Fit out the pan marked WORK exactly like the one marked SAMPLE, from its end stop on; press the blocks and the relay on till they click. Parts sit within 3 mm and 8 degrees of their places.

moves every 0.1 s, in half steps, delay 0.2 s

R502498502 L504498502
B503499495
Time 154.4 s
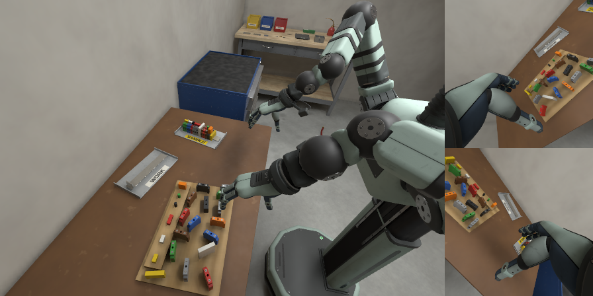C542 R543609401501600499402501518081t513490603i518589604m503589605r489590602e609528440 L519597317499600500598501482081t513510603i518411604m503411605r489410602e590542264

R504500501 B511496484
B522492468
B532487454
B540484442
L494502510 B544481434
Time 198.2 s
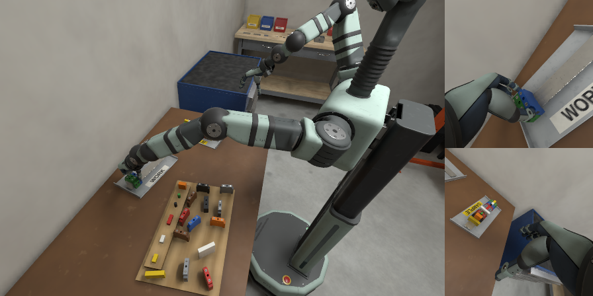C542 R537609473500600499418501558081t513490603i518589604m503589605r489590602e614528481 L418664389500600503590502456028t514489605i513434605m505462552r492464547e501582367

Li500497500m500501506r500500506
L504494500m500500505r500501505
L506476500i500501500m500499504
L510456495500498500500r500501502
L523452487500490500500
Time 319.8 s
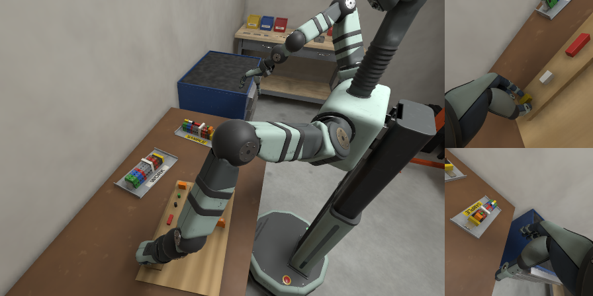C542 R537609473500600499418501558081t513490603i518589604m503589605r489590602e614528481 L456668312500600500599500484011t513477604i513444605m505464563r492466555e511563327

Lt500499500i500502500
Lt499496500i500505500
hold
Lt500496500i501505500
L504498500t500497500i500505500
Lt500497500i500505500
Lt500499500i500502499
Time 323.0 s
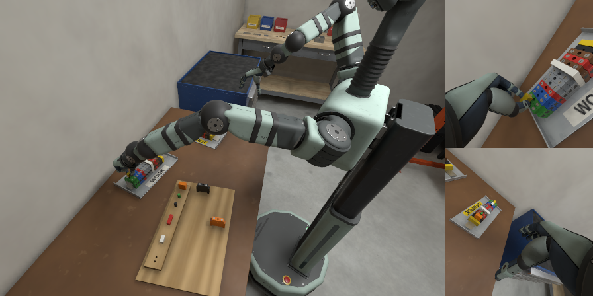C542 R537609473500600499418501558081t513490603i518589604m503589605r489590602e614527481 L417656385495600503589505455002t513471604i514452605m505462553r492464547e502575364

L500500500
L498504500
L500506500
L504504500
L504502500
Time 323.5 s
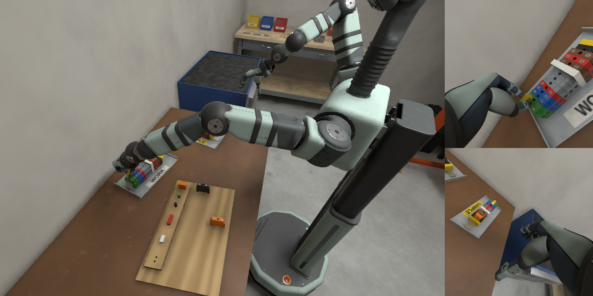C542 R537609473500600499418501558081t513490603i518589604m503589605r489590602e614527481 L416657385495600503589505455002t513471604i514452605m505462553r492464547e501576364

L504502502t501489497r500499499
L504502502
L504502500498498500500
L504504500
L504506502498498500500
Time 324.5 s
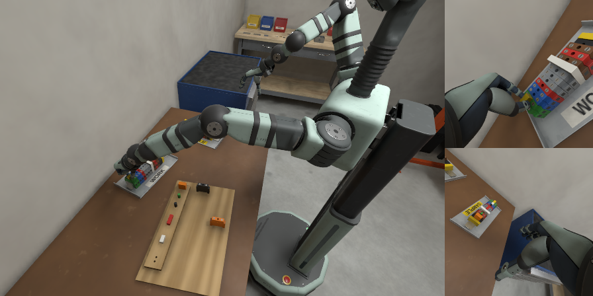C542 R537609473500600499418501558081t513490603i518589604m503589605r489590602e614527481 L416660385495600501590504456002t513471604i514452605m505462553r492464546e501579365

hold
Lt501491497i501509497
Lt500497499i500503499
Lt500501500i500499500
hold
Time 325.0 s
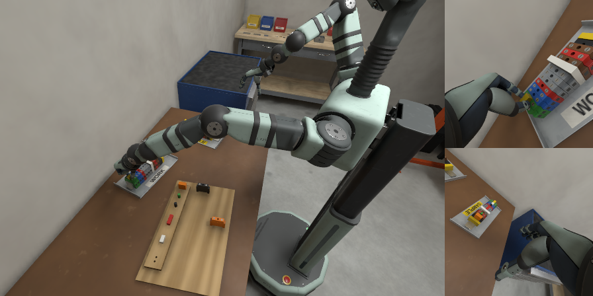C542 R537609473500600499418501558081t513490603i518589604m503589605r489590602e614527481 L416660385495600501590504456002t513471604i514452605m505462553r492464546e501579365

Lt500501500i500499500
Lt500501500
Lt500503500i500497500
Lt500507500i499493500m500501502r500501502
Li499492500m500500504r500502505
Lt500504500m500501507r500502506
Lr500502505
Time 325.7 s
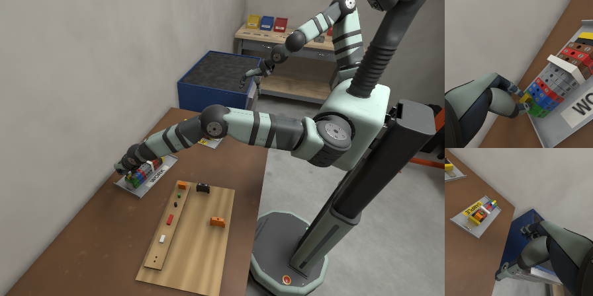C542 R537609473500600499418501558081t513490603i518589604m503589605r489590602e614527481 L416660385496600501590504456007t513475604i513448605m505462553r492464546e501579365

Lm500499503r500501504
Lm500500502
Lm500500502r500500502
Lm500500502
Lm500500502
hold
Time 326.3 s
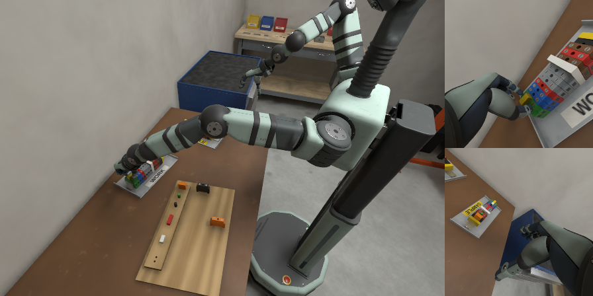C542 R537609473500600499418501558081t513490603i518589604m503589605r489590602e614527481 L416660385496600501590504456015t513480604i513441606m505463561r492467555e501579365

hold
L506474498
L509452489
L528450464500494500500
L551460435500490498500
L562472417500488498500
L565484408500486498500
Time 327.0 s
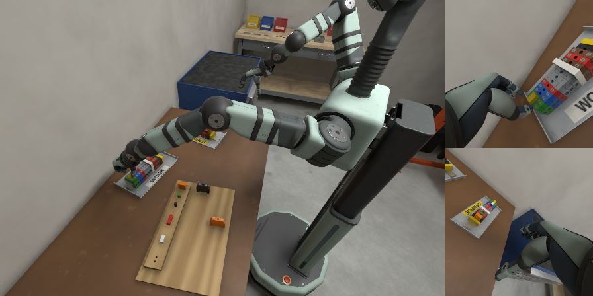C542 R537609473501600499418501558081t513490603i518589604m503589605r489590602e614527481 L418653382495600500591504458015t513480604i513441606m505464562r492467555e503570364

L567496408500486496500
L565502410500488496500
L565510410498488498500
L565516410498488498500
L566526412500488498500
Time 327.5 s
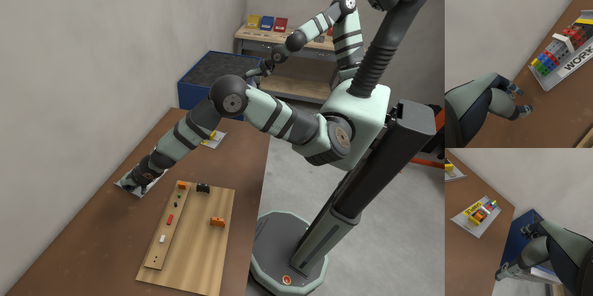C542 R537609473500600499418501558081t513490603i518589604m503589605r489590602e614527481 L435650358498600500595502469015t513480604i513441606m505464562r492467555e508553354

L564532413500488498500
L562534415500488498500
L558534419500488498500
L549528435500490498500
L536520454500492498500
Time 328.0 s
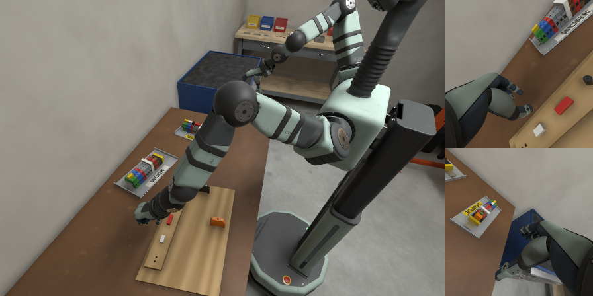C542 R537609473500600499418501558081t513490603i518589604m503589605r489590602e614527481 L452658334499600500598501480015t513480604i513441606m505464562r492467555e511552342

L521510477
hold
hold
hold
L499504512500502500500t500499500i500503500
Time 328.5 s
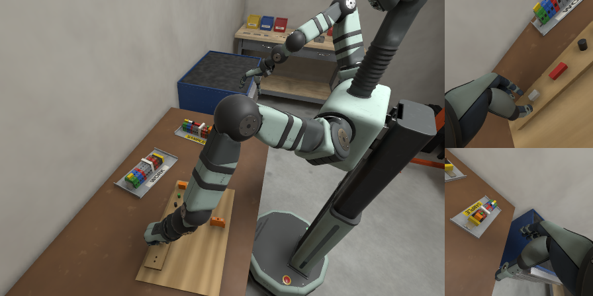C542 R537609473500600499418501558081t513490603i518589604m503589605r489590602e614528481 L460663323500600500599500486015t513480604i513441606m505464562r492467555e511555335

L495514522t500498500
L497520516t501493499i501508498m500500499r500500499
L500522508t500498500i500501500m500499500r500499500
L502514502m500500501
L504504500m500500501r500500501
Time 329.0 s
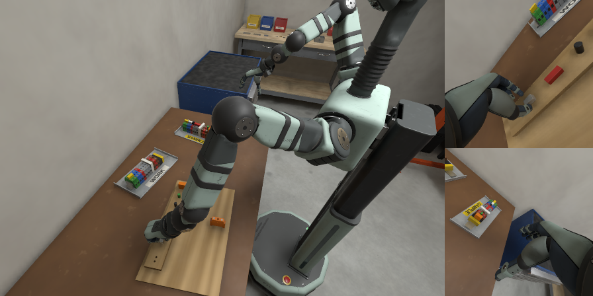C542 R537609473500600499418501558081t513490603i518589604m503589605r489590602e614528481 L459666326501600500599499485011t513478604i513445605m505464562r492467555e510557336

hold
hold
Lt500499500i500503500
Lt500495500i501506500
hold
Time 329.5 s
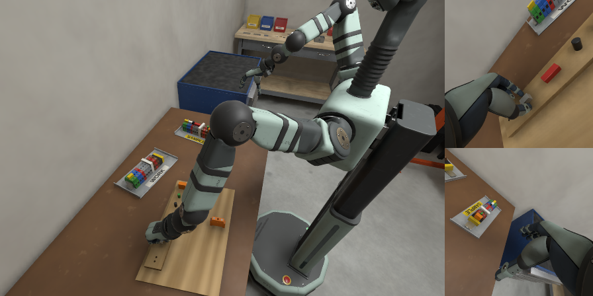C542 R537609473500600499418501558081t513490603i518589604m503589605r489590602e614528481 L459668327501600500599499485011t513477604i513444606m505463563r492466556e509559336

Lt500496500i501506500
Lt500496500i500506500
Lt500498500i500503500
Lt500496499i500505498m500500499r500500499
Lt501491497i502509496m500500497r500500497
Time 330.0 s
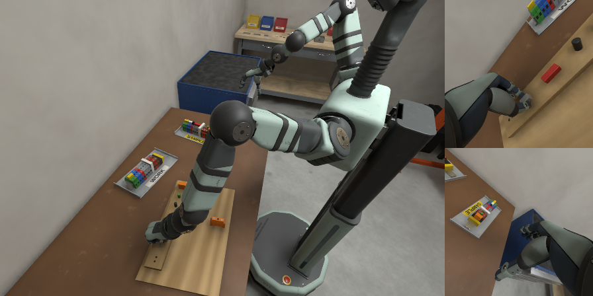C542 R537609473500600499418501558081t513490603i518589604m503589605r489590602e614528481 L459668327501600500599499485003t513473605i514451606m505463563r492466556e509559336

Lt501487495i502513494
L502498500i502512495m500500497
L502494500t501487496i502512496m500500497r500500498
L502478502r500500498
L500460506502502502500m500500497r500500498
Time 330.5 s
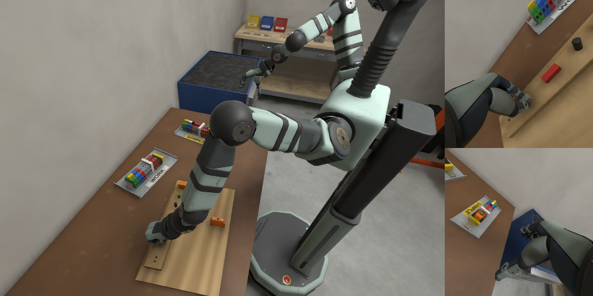C542 R537609473500600499418501558081t513490603i518589604m503589605r489590602e614528481 L459668327501600500599499485001t513472604i513452605m505463559r492466553e509559336

L485446527502504502500
L471442554500508500500i502513495m500500497r500500498
L462446570500510500500
L456452576500510502500
L452454579500510502500m500499498r500499498
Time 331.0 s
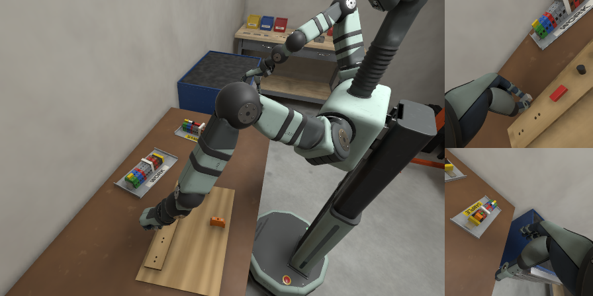C542 R537608473500600499418501558081t513490603i518589604m503589605r489590602e614528481 L454656334500600500598500481001t513471604i514452606m506463555r492466550e511551341

L454456579500510502500
L454462581500510502500
L452468583500510502500
L450476585500512504500r500499499
L450484587500512504500
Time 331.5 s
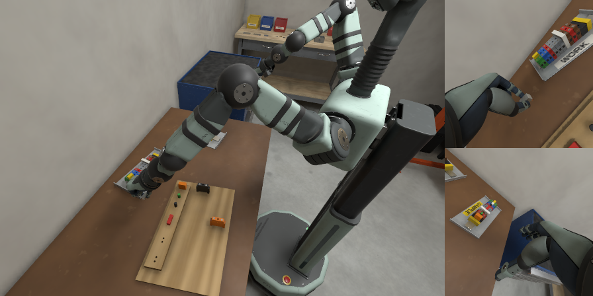C542 R537609473500600499418501558081t513490603i518589604m503589605r489590602e614527481 L441646356499600500596501471002t513471604i514452606m506462553r492465548e512547353

L450492585502510502500
L450498587502512502500
L450504585500512502500
L452510583500512504500
L463528566502510504500
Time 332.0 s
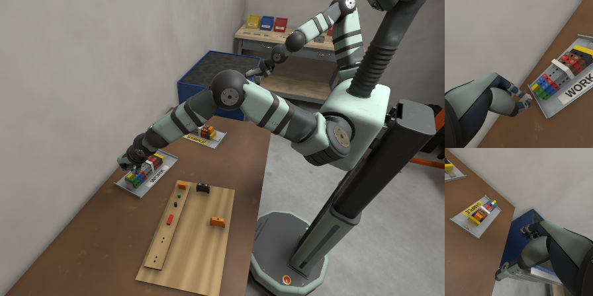C542 R537609473500600499418501558081t513490603i518589604m503589605r489590602e614527481 L428643377497600501593503462002t513471604i514452606m506462553r492464547e508555363

L478548543502506502500
L493552516500502502500
L504542498500502502500
L508522494
hold
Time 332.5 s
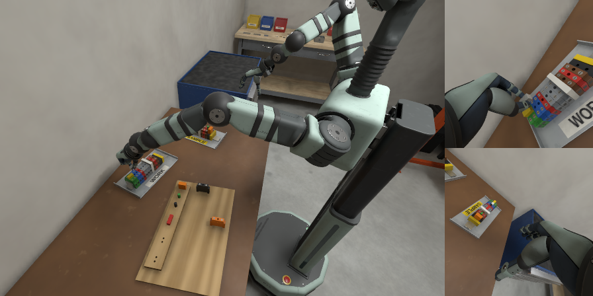C542 R537609473500600499418501558081t513490603i518589604m503589605r489590602e614527481 L418654391496600502589504456002t513471604i514452606m506462553r492464547e503571368

hold
hold
hold
L504502502
L506506502
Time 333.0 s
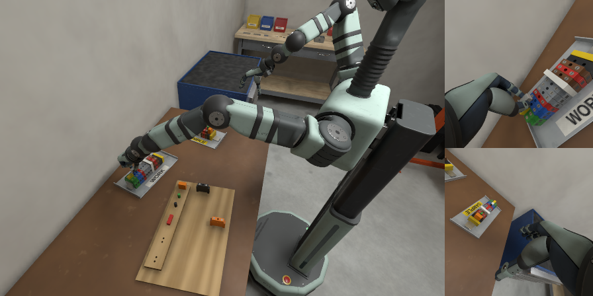C542 R537609473500600499418501558081t513490603i518589604m503589605r489590602e614527481 L419656391496600502589505455002t513471604i514452606m506462553r492464547e502573368

L506506502
L506504500
L504502500
L504502500
L504502500500498500500
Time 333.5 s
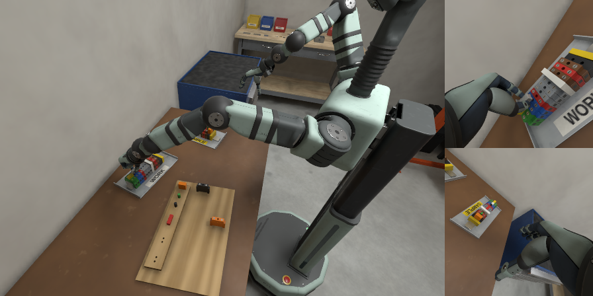C542 R537609473500600499418501558081t513490603i518589604m503589605r489590602e614527481 L419658391496600502589505455002t513471604i514452606m506462553r492464547e502574368

L504502500500496498500
L504502502500496498500
L502502502
L502502500500496500500
L504502498
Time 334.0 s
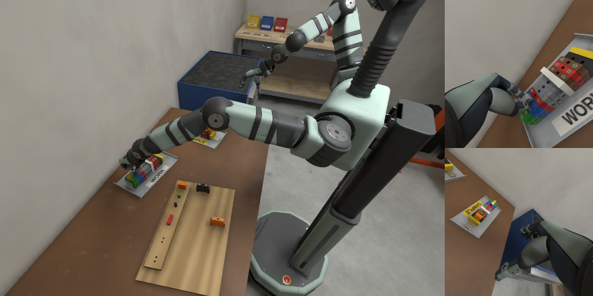C542 R537609473500600499418501558081t513490603i518589604m503589605r489590602e614527481 L419659391497600502590504457002t513471604i514452606m506462553r492464547e502575368

L504502500500496500500
L504502500
hold
hold
L504498500
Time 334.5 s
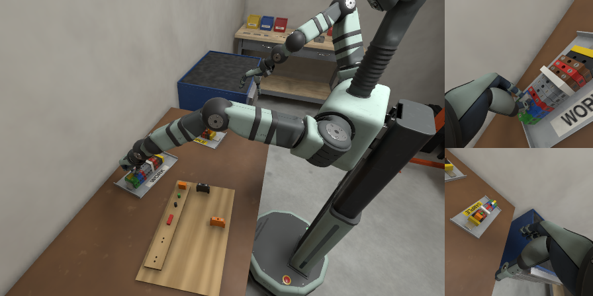C542 R537609473500600499418501558081t513490603i518589604m503589605r489590602e614527481 L419660391497600502592504460002t513471604i514452606m506462553r492464547e502576369

hold
Lt501491497i501510496
L504498500500500498500t500497499i500503499
Lt500501500i500499500
hold
Lt500501500i500499500
Lt500501500
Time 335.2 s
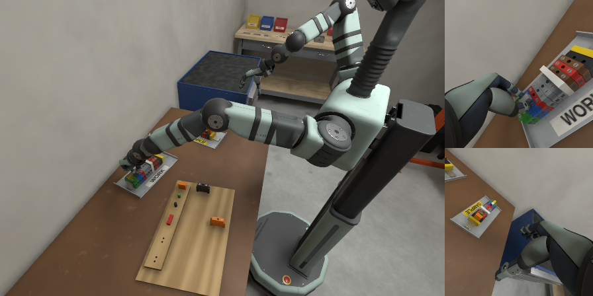C542 R537609473500600499418501558081t513490603i518589604m503589605r489590602e614527481 L419660391498600502591503460004t512473604i513450606m506462553r492464547e502576369

Lt500503500i500497500
Lt500506500i499492499m500501502r500501502
L502496502t500507500i499491500m500502504r500501504
Lt500504500i499494500m500501506r500500505
Li500498500m500500505r500501505
Lm500500503r500501504
Lm500500502r500501503
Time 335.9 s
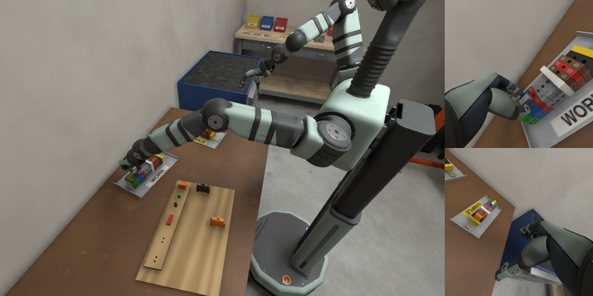C542 R537609473500600499418501558081t513490603i518589604m503589605r489590602e614527481 L419660391498600502592503460014t512480604i512441605m506464557r492465551e502576369

Lm500500502
hold
Lm500500502
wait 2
L506480498
L511462489
L532462466500496500500
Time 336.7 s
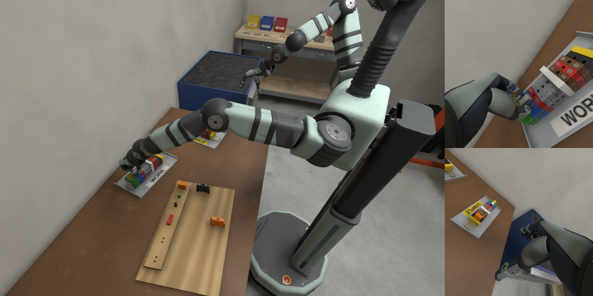C542 R537609473500600499418501558081t513490603i518589604m503589605r489590602e614527481 L419660391498600502591503460015t512480604i513441605m506464562r492466555e502576369

L553474443500490500500
L564482429500488500500
L568488424498488498500
L568494424498488498500e519454481
L568498424498488498500e517462479
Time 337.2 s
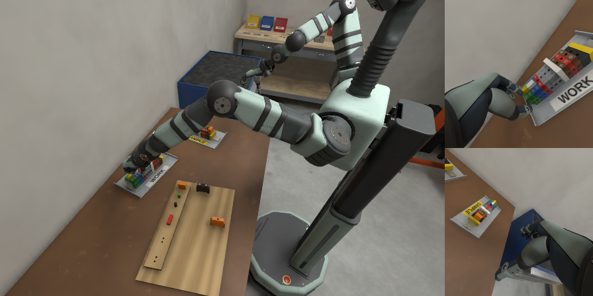C542 R537609473500600499418501558081t513490603i518589604m503589605r489590602e614527481 L429653380497600502594503465015t512480604i513441605m506464562r492466555e506560365

L568504426500490498500e515470473
L568508424500490498500e510478467
L568514424498488498500
L566516426498488498500
L564520429500490496500
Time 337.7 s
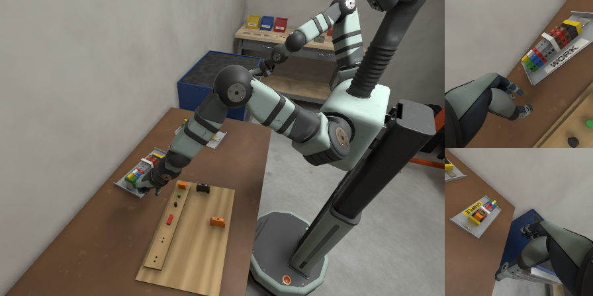C542 R537609473500600499418501558081t513490603i518589604m503589605r489590602e614528481 L445654362499600501597502474015t512480604i513441605m506464562r492466555e510550358

L559520435500490498500
L544526454
L525530475500496500500
L511520489
hold
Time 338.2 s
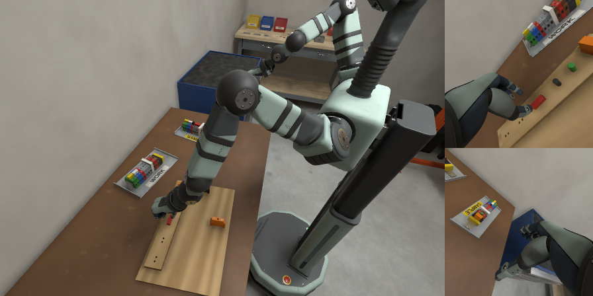C542 R537608473500600499418501558081t513490603i518589604m503589605r489590602e614528481 L462660342500600500599500484015t512480604i513441605m506464562r492466555e511549348

L502498502
hold
L502500502t500499500i500501500
L501506512498502500500t500498500i500502500
L499514522t501494499i501506499m500499499r500500499
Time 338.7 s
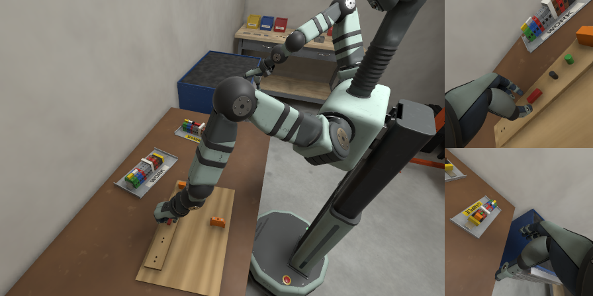C542 R537609473500600499418501558081t513490603i518589604m503589605r489590602e614528481 L463663341500600501599500485015t512480604i513441605m506464562r492466555e510551347

L499522518t500498500i500502500m500499500r500500501
L500524508t500496499i500504499r499500500
L502516502t500501501i500499501r500500501
hold
hold
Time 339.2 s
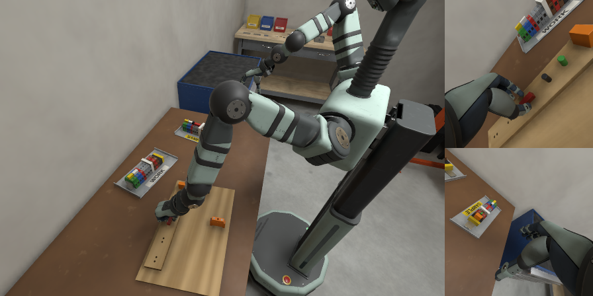C542 R537609473500600499418501558081t513490603i518589604m503589605r489590602e614528481 L462667344500600500599499484009t513476604i513445605m506463562r492466555e508555349

Lt500501500i499499500
Lt500497500i500503500
Lt500494500i500506500
Li500506500
Lt500494500i501507500
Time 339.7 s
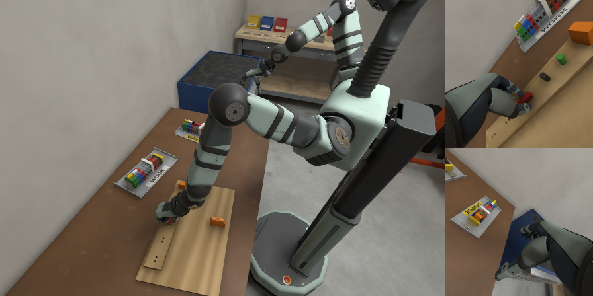C542 R537609473500600499418501558081t513490603i518589604m503589605r489590602e614528481 L462668344500600500599500484010t513477605i513444606m506463562r492466556e508556349

Lt500494500i501507500
Lt500497499i501505499
Lt500492497i501509496m500500499r500500498
Lt501487495i502513494m500500497
Lt501486495r500500497
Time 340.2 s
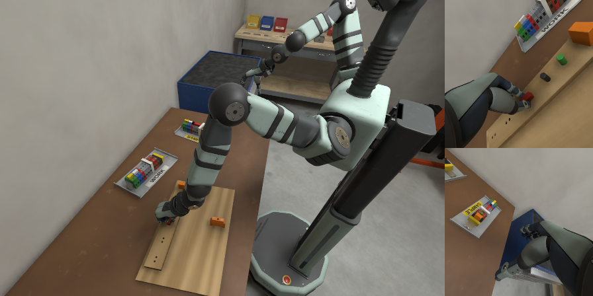C542 R537609473500600499418501558081t513490603i518589604m503589605r489590602e614528481 L462668344500600500599500484002t513472605i513451607m506463562r492466556e508556349

Lm500500497
L504494500t502487495m500500497r500500498
L502478500i502513495r500500498
L498460506500502500500
L484454531500506500500m500500497r500500498
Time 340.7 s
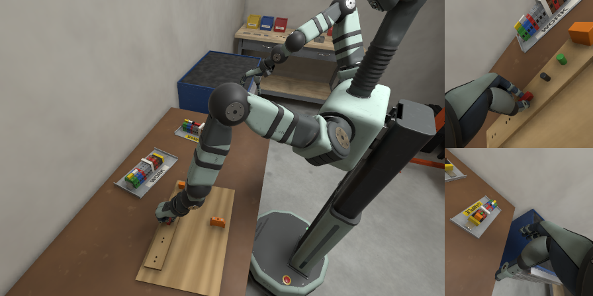C542 R537609473500600499418501558081t513490603i518589604m503589605r489590602e614528481 L462668344500600500599500484001t513470604i513451606m506463558r492466552e508556349

L465456558500508500500
L454464575500510500500r500500498
L448474581500512502500m500500498r500499498
L446480581500514502500
L448482583500514502500
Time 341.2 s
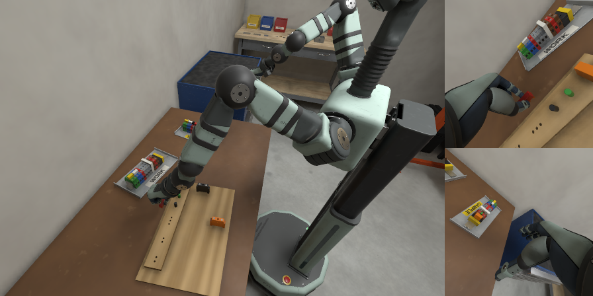C542 R537609473500600499418501558081t513490603i518589604m503589605r489590602e614528481 L454657357500600500597500477001t513471604i513451606m506463554r492466549e511549356

L448486583500512502500r500499499
L446490585500512502500
L446496585500512500500
L448502585500514500500
L450504581502514502500
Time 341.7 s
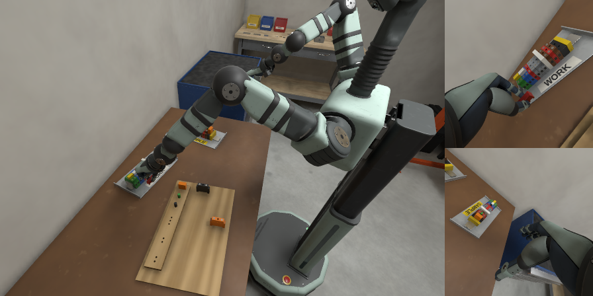C542 R537609473500600499418501558081t513490603i518589604m503589605r489590602e614527481 L440654377499600500594501467001t513471604i513451606m506463553r492465548e509554366

L452506577502512502500
L461504560500508502500
L474502543500506502500
L489498523
hold
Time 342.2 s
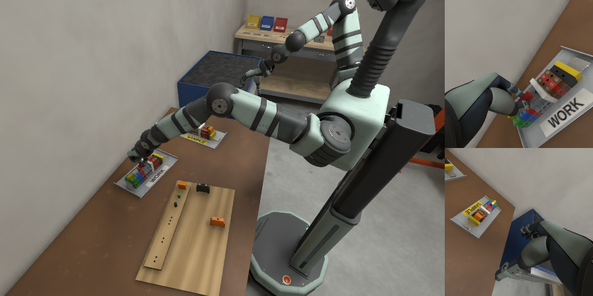C542 R537609473500600499418501558081t513490603i518589604m503589605r489590602e614527481 L425656399499600500590501456001t513471604i513451606m506463553r492464547e505567374

hold
L504498500
hold
L504502500
L506506500
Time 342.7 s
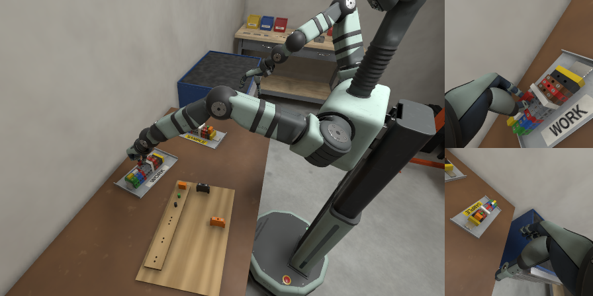C542 R537608473500600499418501558081t513490603i518589604m503589605r489590602e614527481 L424656400499600501590501456001t513471604i513451606m506463553r492464547e505570374

L506508500
L504506500
L502504500
L504504500
L504504500500500502500
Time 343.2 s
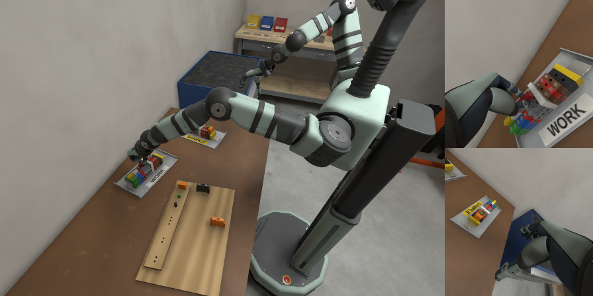C542 R537609473500600499418501558081t513490603i518589604m503589605r489590602e614527481 L424658400499600501590501456001t513471604i513451606m506463553r492464547e504571375

L504506502
L504508502498500502500
L504508500498498502500
L504504500
L504500500500500502500
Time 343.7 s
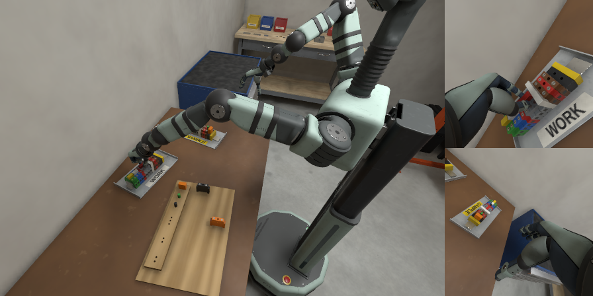C542 R537609473500600499418501558081t513490603i518589604m503589605r489590602e614527481 L424660401497600500590502456001t513471604i513451606m506463553r492464547e504572375

hold
hold
Lt502491497i502510496
L502498500t501497499i501503499
Lt500501500i500499500
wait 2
Lt500501500i500499500
Lt500503500i499497500
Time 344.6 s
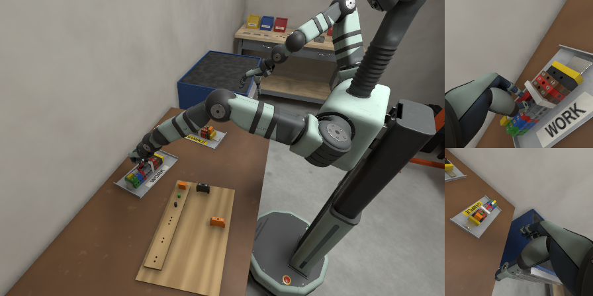C542 R537609473500600499418501558081t513490603i518589604m503589605r489590602e614527481 L424661401497600500590503456004t513472604i513450606m506463553r492464547e504573376

Lt500507500i499492500m500500502r500501502
Lt500510500i499492500m500502503r500501504
Lt500510500i500495500m500501506r500501505
Lt500508500m500500504r500501505
Lt500502500m499499505r500501504
L504496502t500497500
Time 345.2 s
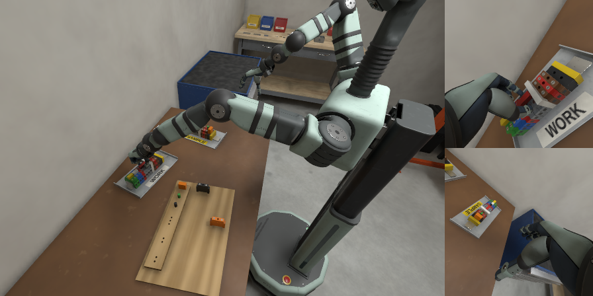C542 R537609473500600499418501558081t513490603i518589604m503589605r489590602e614527481 L424661400497600500590503456017t513482604i512441606m506464558r492466552e504573376

hold
Lm500500502
hold
hold
L506476498t500503500i500497499
L514454493t500507500i500493499r500500501
